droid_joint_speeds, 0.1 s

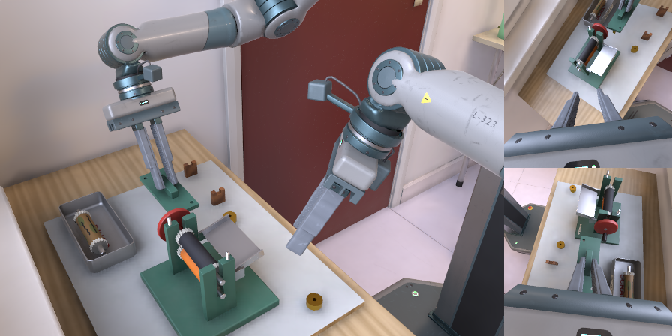R joints 28 33 -16 71 65 -92 91, 604 -348 882, -2 48 -88, 100 4 0, 15. L joints 55 21 -90 114 32 -80 44, 525 -30 953, 38 -22 -90, -73 -67 -14, 44. Torso joints 917. Base. Camera 853 365 1428, -43 -69 -58, -84 53 -1

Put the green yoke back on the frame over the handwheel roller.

[0.03, 0.10, 0.06, 0.35, 0.10, -0.24, 0.28, 1.00, -0.16, -0.08, 0.16, -0.15, 0.19, -0.16, 0.38, 0.66, 0.000, 0.000, 0.000, 0.00]
